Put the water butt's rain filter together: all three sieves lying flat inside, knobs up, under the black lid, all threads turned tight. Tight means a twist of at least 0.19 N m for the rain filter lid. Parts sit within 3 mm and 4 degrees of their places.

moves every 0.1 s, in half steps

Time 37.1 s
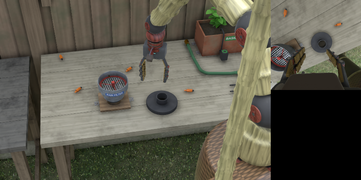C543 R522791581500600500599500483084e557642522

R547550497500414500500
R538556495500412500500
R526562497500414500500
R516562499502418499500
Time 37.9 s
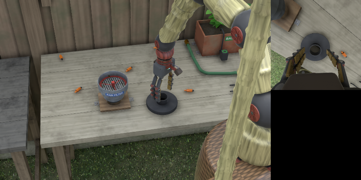C543 R530812581500600500567500574084e558655530

hold
R502496499
hold
hold
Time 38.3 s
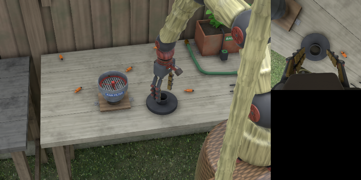C543 R531812581500600500567500575084e558655530

R499514498
R497530497502500499460
R499536496502500499460
R498530501502500499460
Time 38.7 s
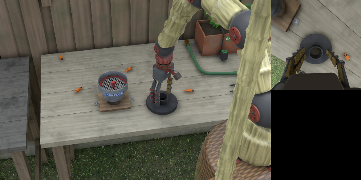C543 R530818581500600500567500575084e556659532

R501518498
hold
R503496497500500500460
R503496497500500500463
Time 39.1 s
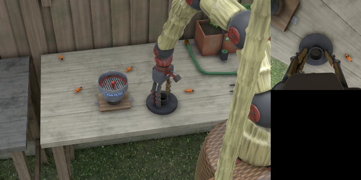C543 R530821580501600500567499575064e556661533

hold
hold
hold
R502482499
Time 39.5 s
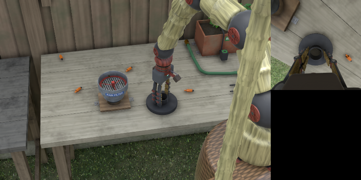C543 R530821580501600501566499575054e556661533

R502464499500496500500
R498434501500480500500
R491412498500458500500
R482406501500434500500
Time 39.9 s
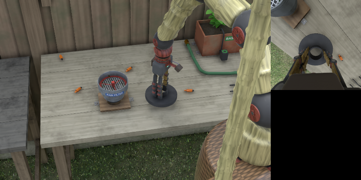C543 R529808580500600501554499584054e557652528

R475414501498416501500
R465426502498408499500
R454434505500408500500
R443444504500408500500
